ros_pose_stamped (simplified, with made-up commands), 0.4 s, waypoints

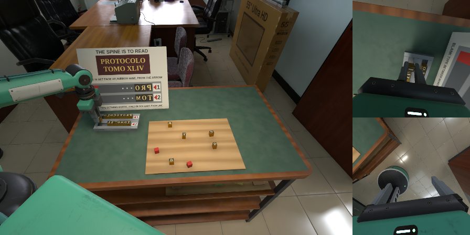R 404 -413 325, 0 0 -100, 0 -100 0, 110. L 465 579 65, -1 0 -100, 90 43 -1, 17. Base. Head 25 45. Camera 127 35 601, 64 30 -71, 42 -91 0
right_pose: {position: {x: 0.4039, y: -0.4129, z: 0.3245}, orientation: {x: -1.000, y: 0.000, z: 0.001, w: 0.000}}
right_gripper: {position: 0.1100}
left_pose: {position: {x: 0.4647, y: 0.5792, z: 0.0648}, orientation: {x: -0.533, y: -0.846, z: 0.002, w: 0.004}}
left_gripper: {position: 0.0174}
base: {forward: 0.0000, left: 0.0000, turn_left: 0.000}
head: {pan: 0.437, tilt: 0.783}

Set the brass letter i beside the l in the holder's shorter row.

right_pose: {position: {x: 0.4035, y: -0.4127, z: 0.3248}, orientation: {x: -1.000, y: 0.000, z: 0.001, w: 0.000}}
left_pose: {position: {x: 0.4653, y: 0.5769, z: 0.0660}, orientation: {x: -0.534, y: -0.846, z: 0.002, w: 0.003}}
left_gripper: {position: 0.0114}
